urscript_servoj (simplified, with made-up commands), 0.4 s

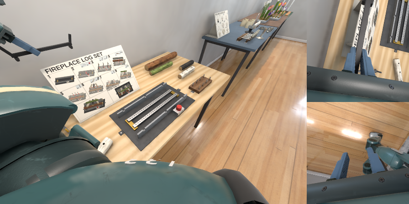R joints 73 83 -81 142 -98 87 -48, 276 -290 132, 0 -1 -100, -95 -30 0, 42. L joints 88 113 -61 70 -71 98 -47, 230 695 339, 51 -15 -85, -20 -98 5, 12. Torso joints 398. Base. Head 33 46. Camera 97 44 527, 58 38 -72, 54 -84 0
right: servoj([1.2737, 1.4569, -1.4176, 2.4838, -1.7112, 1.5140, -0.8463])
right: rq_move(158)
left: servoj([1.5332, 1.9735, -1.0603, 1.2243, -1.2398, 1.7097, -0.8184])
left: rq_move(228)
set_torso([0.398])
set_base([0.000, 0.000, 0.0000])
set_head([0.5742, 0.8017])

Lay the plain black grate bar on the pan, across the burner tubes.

right: servoj([1.2731, 1.4583, -1.4178, 2.4837, -1.7112, 1.5126, -0.8477])
left: servoj([1.4519, 1.8798, -1.1568, 1.4794, -1.2192, 1.7169, -0.9445])
left: rq_move(254)
set_base([0.000, 0.000, 0.0001])
set_head([0.5714, 0.8017])
